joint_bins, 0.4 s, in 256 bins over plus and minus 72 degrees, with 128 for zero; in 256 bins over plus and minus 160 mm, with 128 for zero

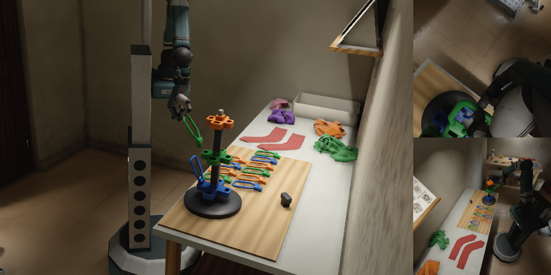R joints 92 23 107 40 125, 64 -535 1204, 48 -50 -72, -64 37 -67, 0, tips 18 35 107, 19 54 108, 6 45 63. Torso joints 848. Base. Camera -153 -1931 1727, 20 90 -39, 98 -18 7

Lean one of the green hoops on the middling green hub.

127 129 127 128 130 0 128 128 128 128 128 128 128 128 128 128 128 128 128
